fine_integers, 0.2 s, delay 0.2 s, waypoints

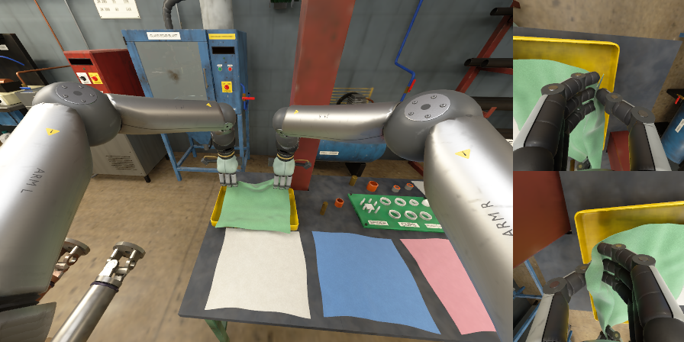R 677 -38 91, 14 1 -99, -99 -3 -14, 0, tips 0 -4 142, 23 8 147, 0 11 146, -23 8 147. L 672 168 91, 14 1 -99, 99 3 14, 0, tips 0 6 143, 23 -8 147, 0 -11 146, -23 -8 147. Base. Head 6 37. Camera 143 10 561, 79 8 -61, 10 -100 0
67747,-3819,9123,-21715,21136,-1380,0,0,-429,14199,2303,786,14687,0,1072,14564,-2303,819,14684,67194,16794,9075,21192,21761,1606,0,0,577,14258,2303,-789,14674,0,-1132,14585,-2303,-825,14673,0,0,0,983,6504

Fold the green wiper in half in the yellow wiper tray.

68122,-3830,9028,-21671,21108,-1415,38,0,-179,14088,2303,839,14715,0,444,14338,-2303,887,14650,67565,16768,8966,21183,21760,1630,0,0,109,14036,2303,-772,14674,0,-557,14370,-2303,-801,14668,-4,-39,4,964,6563
